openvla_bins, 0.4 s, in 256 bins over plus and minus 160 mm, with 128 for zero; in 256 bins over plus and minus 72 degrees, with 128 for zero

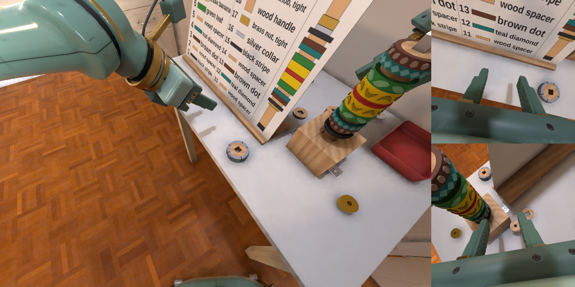R 270 -106 280, -67 42 61, -4 -84 54, 46. L -27 -101 353, 53 9 84, 58 69 -43, 48. Base. Camera 1029, 0 -53 -85

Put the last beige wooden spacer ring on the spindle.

86 107 161 128 114 102 108 128 128 128 128 128 128 112 128 128 128
